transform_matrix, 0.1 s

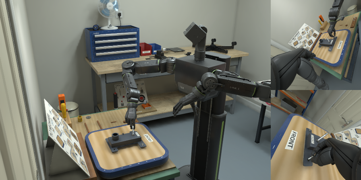R 491 -105 118, 1 0 -100, 70 71 0, 3, tips 13 33 105, 20 49 105, 5 47 105, -8 35 51, -18 34 46. L 431 251 330, 0 0 -100, -71 70 0, 81, tips 13 10 103, 18 -89 104, 3 -90 105, -11 -90 102, -24 -88 86. Base. Camera 1275 1001 890, -55 -75 -36, -81 59 -1
right matrix: -0.712 0.702 0.005 0.491 0.702 0.712 -0.005 -0.105 -0.007 0.000 -1.000 0.118; gripper: 0.003; thumb: 0.013 0.033 0.105; index: 0.020 0.049 0.105; middle: 0.005 0.047 0.105; ring: -0.008 0.035 0.051; little: -0.018 0.034 0.046
left matrix: -0.702 -0.712 -0.004 0.431 -0.712 0.702 0.002 0.251 0.002 0.004 -1.000 0.330; gripper: 0.081; thumb: 0.013 0.010 0.103; index: 0.018 -0.089 0.104; middle: 0.003 -0.090 0.105; ring: -0.011 -0.090 0.102; little: -0.024 -0.088 0.086
base: 0.000 0.000 0.000

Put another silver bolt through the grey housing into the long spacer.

right matrix: -0.710 0.702 0.053 0.491 0.701 0.712 -0.035 -0.106 -0.062 0.012 -0.998 0.117; gripper: 0.000; thumb: 0.014 0.038 0.103; index: 0.019 0.046 0.104; middle: 0.005 0.046 0.105; ring: -0.008 0.035 0.050
left matrix: -0.702 -0.712 -0.004 0.431 -0.712 0.702 0.001 0.251 0.002 0.004 -1.000 0.330
